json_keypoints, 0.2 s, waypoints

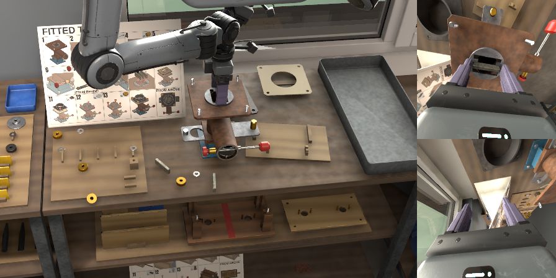R 412 -59 1027, 1 50 -86, -100 1 0, 70. L 168 -6 996, 0 0 -100, -100 1 0, 65. Base. Camera -1114 289 2075, 71 -15 -69, -17 -98 4
{"right": {"points": [411.4, -119.4, 1130.3, 457.1, -59.5, 1026.7, 367.4, -58.5, 1026.5]}, "left": {"points": [168.9, -5.3, 1115.9, 126.0, -5.5, 996.0, 211.0, -6.0, 995.7]}, "base": [0.0, 0.0, 0.000]}

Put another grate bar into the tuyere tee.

{"left": {"points": [168.0, -4.2, 1129.9, 125.1, -4.8, 1010.0, 210.1, -4.5, 1009.7]}, "base": [-0.2, -0.1, 0.000]}
